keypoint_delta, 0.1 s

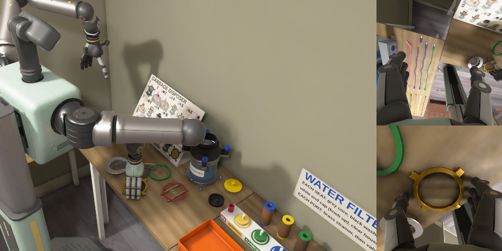R -148 1182 1107, -1 100 1, -1 1 -100, 123, tips 0 -71 145, 23 70 146, 0 70 147, -23 70 147. L -379 852 1517, 0 100 -1, 76 0 -65, 126, tips 0 76 145, 23 -74 147, 0 -74 147, -23 -74 147. Base. Camera 1201, 4 60 80, 100 -7 0

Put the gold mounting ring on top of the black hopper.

R499503499500500505500500496t500500500i500500500m500501500r500500500 L500501500500500499500500500 B500500500
